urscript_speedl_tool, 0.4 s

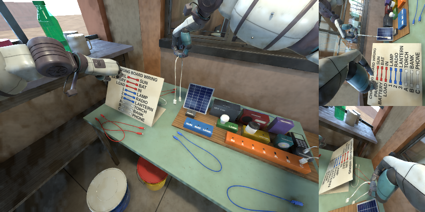R 99 193 585, 1 100 2, -47 -1 89, 0, tips 24 48 134, 28 65 136, 9 56 79. L -227 268 520, -16 69 70, -93 13 -35, 11, tips 21 -36 153, 23 -80 155, 9 -54 93. Base. Camera 572, 0 66 75, 100 0 0

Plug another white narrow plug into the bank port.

speedl(in_tool([0.159, -0.134, 0.013, 0.01, 0.01, -0.20]), a=5) # right
rq_move(255) # right
set_thumb([0.000, 0.000, 0.000]) # right
set_index([0.000, 0.000, 0.000]) # right
set_middle([0.000, 0.000, 0.000]) # right
speedl(in_tool([-0.026, 0.029, 0.022, -0.07, -0.01, -0.06]), a=5) # left
rq_move(232) # left
set_thumb([0.000, 0.000, 0.000]) # left
set_index([0.000, 0.000, 0.000]) # left
set_middle([0.000, 0.000, 0.000]) # left
set_base([0.000, 0.000, 0.000])
